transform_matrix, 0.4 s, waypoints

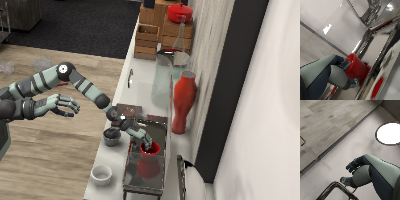R 479 -139 487, 85 20 -49, 50 1 87, 24, tips 13 21 105, 17 57 106, 3 58 105, -10 58 102. L 709 136 114, 36 -12 -93, -88 29 -38, 32, tips 12 -17 104, 18 -62 105, 4 -61 106, -10 -63 102. Camera 725 -1004 1155, -1 83 -56, 99 8 10
right matrix: -0.179 0.501 0.847 0.479 0.979 0.007 0.203 -0.139 0.096 0.866 -0.491 0.487; gripper: 0.024; thumb: 0.013 0.021 0.105; index: 0.017 0.057 0.106; middle: 0.003 0.058 0.105; ring: -0.010 0.058 0.102
left matrix: -0.309 -0.881 0.358 0.709 -0.951 0.286 -0.117 0.136 0.001 -0.376 -0.927 0.114; gripper: 0.032; thumb: 0.012 -0.017 0.104; index: 0.018 -0.062 0.105; middle: 0.004 -0.061 0.106; ring: -0.010 -0.063 0.102

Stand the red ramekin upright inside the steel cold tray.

right matrix: -0.179 0.500 0.847 0.479 0.979 0.007 0.203 -0.140 0.095 0.866 -0.491 0.488; middle: 0.003 0.057 0.106
left matrix: -0.309 -0.881 0.358 0.686 -0.951 0.286 -0.117 0.141 0.001 -0.377 -0.926 0.158; thumb: 0.012 -0.016 0.104; middle: 0.004 -0.062 0.106
